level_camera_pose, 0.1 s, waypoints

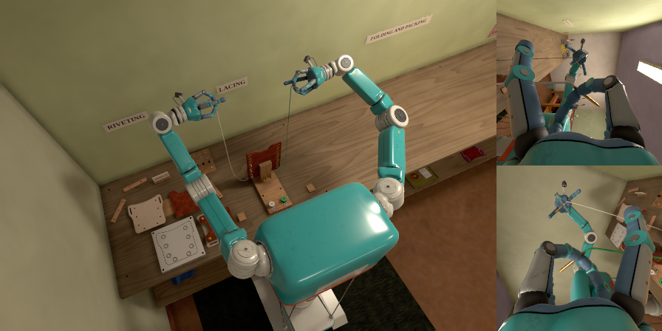R 129 850 897, -92 9 -39, 28 84 -46, 0, tips 0 -6 111, 79 0 120, 0 7 112, -79 0 121. L -156 807 795, 85 9 51, -29 -75 60, 0, tips 0 6 111, 79 0 120, 0 -7 111, -80 0 120. Base. Camera 1379, -4 84 54, 100 5 0
R532713474408509461528584454000t500500500i500500500m500500500r500500500 L461702449585509551471425560000t500500500i500500500m500500500r500500500 B500500500

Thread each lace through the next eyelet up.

R532712474408509461528584453000t500503497i501500500m500494496 L457700457572511569458427555000t500497497i501500500m500505496
